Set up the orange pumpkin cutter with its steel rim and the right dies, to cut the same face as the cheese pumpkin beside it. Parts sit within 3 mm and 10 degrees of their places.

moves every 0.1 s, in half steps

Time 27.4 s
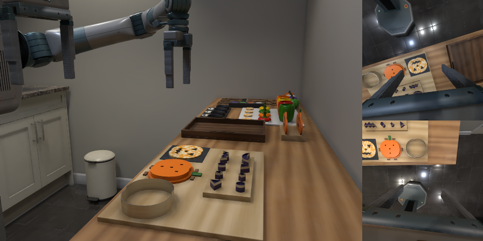C513 R426519419500600500460500408128e367451357 L495532517500600500540500592128e456476592

R498498499 L498498499
B504497500
B513489500
B525478500
R501504489 B535470500
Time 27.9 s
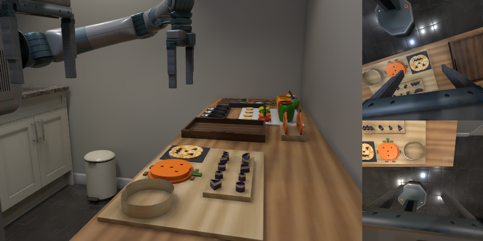C513 R429518412500600499460499408128e370451351 L499532510500600499539501592128e459476585

L501500487 B540466500
B540466500
B535470500
B525479500
B512490500
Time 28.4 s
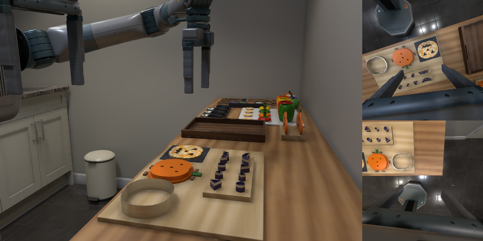C513 R441519388500600500460500408128e381451329 L510533486500600500539500592128e470476563

hold
hold
hold
hold
hold
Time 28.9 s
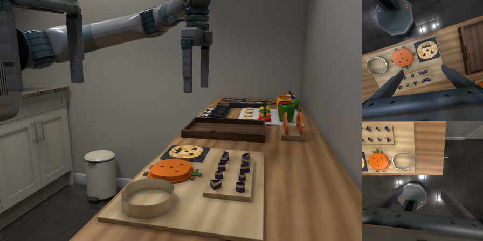C513 R440519390500600500460500408128e381451328 L509532488500600500540500592128e470476563

hold
hold
hold
hold
hold
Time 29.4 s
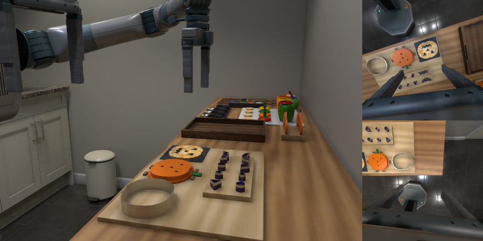C513 R440519390500600500460500408128e381451328 L509532488500600500540500592128e470476563

hold
hold
L501500498500500500462
L509506494500498500500
L530524482500494500500
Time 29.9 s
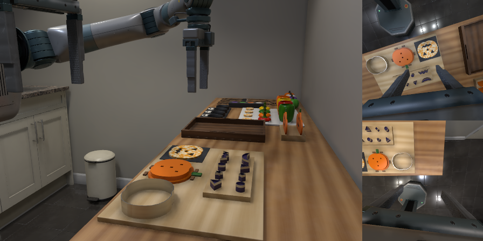C513 R440519389500600500460500408128e382451328 L510533487500600500539500592090e471476562

L552544470502490499500
L571576457501486498500
L581600452499484498500
L574626458499484498500
L558640468499486498500e529566445
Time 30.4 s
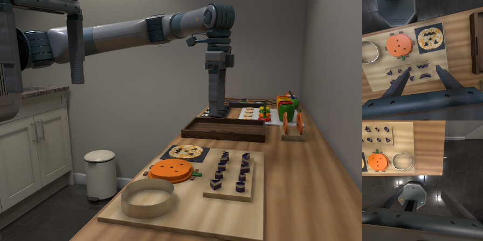C513 R440519389500600500460500408128e382451328 L525551479499600500530500595090e477483551

L534642481499488498500e521566461
L516634490499492498500e514562476
L505610497e509552485
L499584498499498498500
L498552501
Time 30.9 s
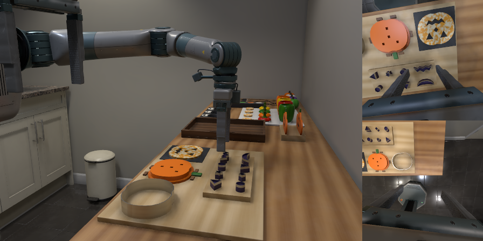C513 R440519389500600500460500408128e381451328 L529575477500600500525500597090e480495546

L498530501
hold
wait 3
L496498499
hold
L496502499
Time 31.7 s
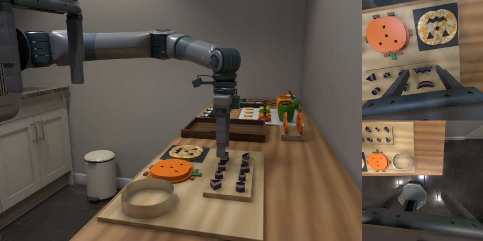C513 R440519389500600500460500408128e381451328 L528578477500600500525500597090e480496546

L496508501
L496522501
L498530501
L498530501
L498522501
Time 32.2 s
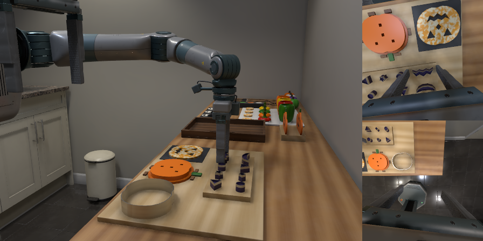C513 R440519389500600500460500408128e381451328 L528582477500600500525500597090e480499546

hold
hold
L498500499
L498500499500500500460
L498498499500500500460
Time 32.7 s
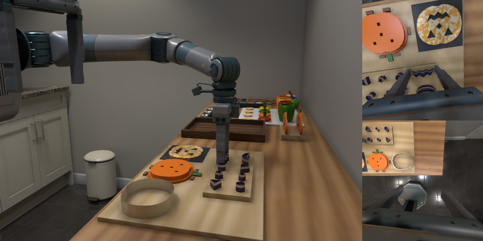C513 R440519389500600500460500408128e381451328 L528584477500600500525500597071e480500546

L498498501500500500460
L498498501499500498490
L498498501499500498490
L498498501500500500490
L498498501500500500500
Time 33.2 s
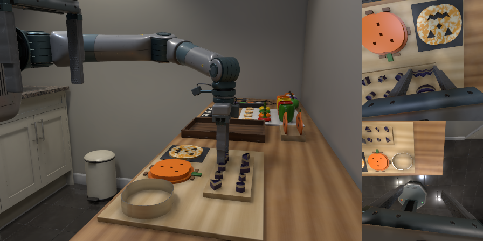C513 R440519389500600500460500408128e381451328 L528584477500600500525500597070e480500546

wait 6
L496496499
hold
hold
L496496499
hold
hold
L496488499
L496478499
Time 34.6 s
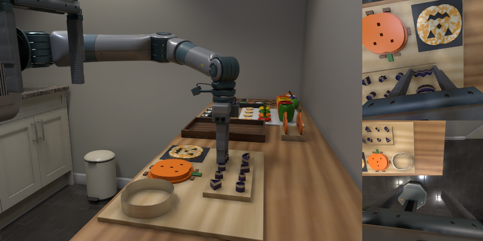C513 R440519389500600500460500408128e381451328 L528584477500600500525500597070e480500546

L496454499
L494436500500496500500
L489432497500482500500
L480444495500462500500
L466464488500436500500
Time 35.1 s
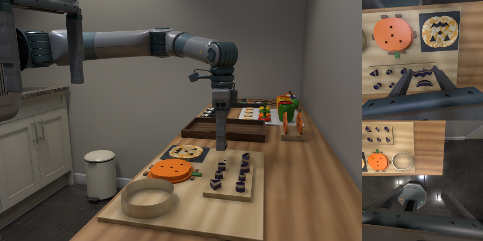C513 R440519389500600500460500408128e381451328 L526573477501600500513500599070e479495547

L454482483500412500500e498480501
L443492480500396500500
L439496479500388500500
L436496477498384501500
L436498477498384501500
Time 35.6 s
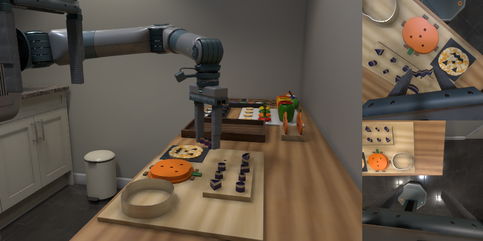C513 R440519389500600500460500408128e381451328 L516572473501600500450500586070e479491548

L436498477498384501500
L434498478500384500500e502490491
L434498478500384500500e502490491
L434498476498382501500e502490491
L434498476498382501500e502492491
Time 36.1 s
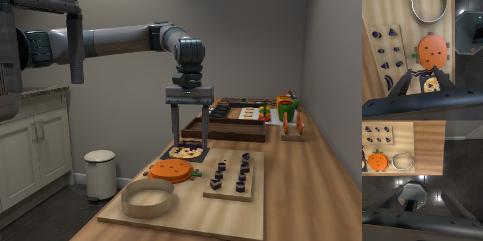C513 R440519389500600500460500408128e382451328 L502572468501600500401501514070e478490548

L436498475498382501500e503492487
L436498477499384502500e504492482
L436498477501384502500
L439498479500384500500
L441500480500384500500
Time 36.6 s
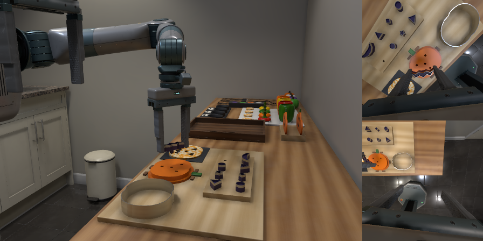C513 R440519389500600500460500408128e381451328 L491572463500600500417500444070e479488546

L455506485500388500500
L466512490498398501500e503500489
L482520494500422500500
L489524497500446500500
L496526499
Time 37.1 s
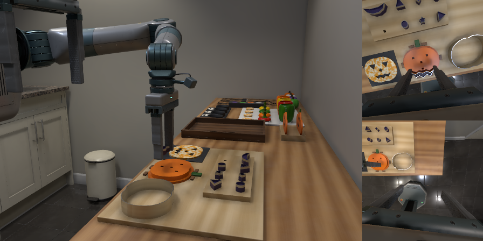C513 R440519389500600500460500408128e382451328 L485575461500600500471500404070e479488544

L498524501
L498518501
L498510501
hold
L498502501
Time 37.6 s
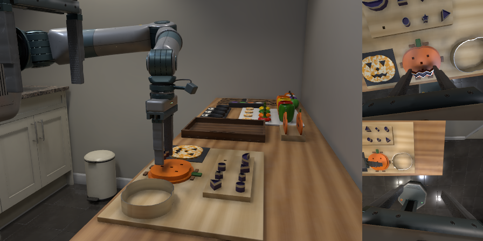C513 R440519389500600500460500408128e382451328 L485578461500600500474500404070e480490543

L498500501500498500500
hold
hold
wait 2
L498500501
L500504500
